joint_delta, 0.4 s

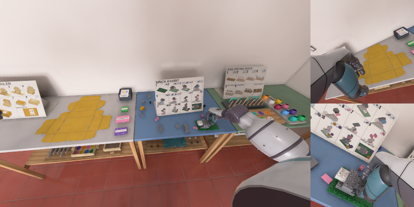R joints -10 54 19 113 39 -57 29, 507 -579 51, 1 1 -100, 96 -27 0, 13, tips 21 35 153, 23 81 155, 9 55 79. L joints 119 90 -92 121 75 -66 34, 588 479 393, 1 0 -100, -100 0 -1, 36, tips 21 -30 154, 30 -86 154, 5 -87 154. Torso joints 514. Base. Camera 168 -26 711, 69 -23 -69, -32 -95 0

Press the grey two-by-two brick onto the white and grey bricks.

R500500500500501499500503t500497500i500502499m500499501 L501500501500500499500500t500500500i500499500 B500500500
